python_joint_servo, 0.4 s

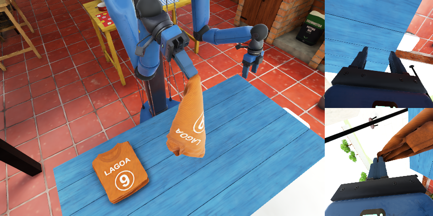R joints 0 23 143 1 -103 -81, 567 -214 1333, 89 1 -45, -45 16 -88, 3. L joints 15 1 114 2 -108 -14, 446 304 970, 13 0 -99, 0 100 0, 61. Torso joints 788. Base. Camera 863 -468 1676, -55 28 -79, 54 84 -7
right.servo_j([0.001, 0.404, 2.500, 0.011, -1.801, -1.408])
right.gripper.move(0.003)
left.servo_j([0.257, 0.020, 1.988, 0.036, -1.878, -0.246])
left.gripper.move(0.061)
torso.move(0.788)
base.move(0.000, 0.000, 0.000)

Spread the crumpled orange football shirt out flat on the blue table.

right.servo_j([0.074, 0.384, 2.504, 0.068, -1.797, -1.640])
right.gripper.move(0.000)
left.servo_j([0.311, 0.004, 2.029, 0.050, -1.879, -0.295])
